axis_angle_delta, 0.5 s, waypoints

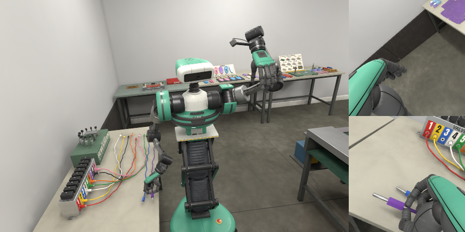R 319 -326 861, 34 0 -94, 1 -100 0, 0, tips 18 37 106, 19 54 108, 7 44 63, -10 42 56, -22 41 51. L 406 223 1500, 0 0 -100, -100 0 0, 96, tips 15 12 123, 21 -106 124, 4 -106 125, -13 -107 122, -28 -104 102. Base. Camera 1262 -183 1766, -91 3 -40, 7 99 -9

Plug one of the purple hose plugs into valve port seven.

right position: -1.0 -6.0 2.8; rotation: 0.08 -0.05 -1.00 12.9; gripper: 0.0; thumb: 0.2 1.5 -0.8; index: 0.3 -1.4 -0.9; middle: 0.0 0.0 0.0; ring: -0.1 0.1 0.0; little: 0.1 0.0 0.0
left position: 0.0 0.0 0.0
base: 0.0 0.0 0.0
